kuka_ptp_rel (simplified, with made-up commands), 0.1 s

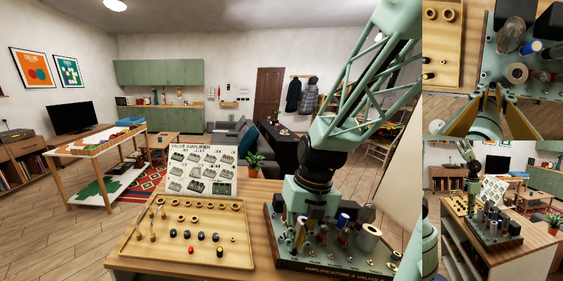R joints 32 1 145 0 34 -7, 330 -190 986, 0 0 -100, -43 -90 0, 20. Torso joints 15. Base. Head -17 20. Camera 69 183 1485, 90 -27 -34, -29 -96 0

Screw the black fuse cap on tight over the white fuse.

PTP_REL {A1 0.00, A2 -0.44, A3 -0.26, A4 0.01, A5 0.67, A6 -0.02}
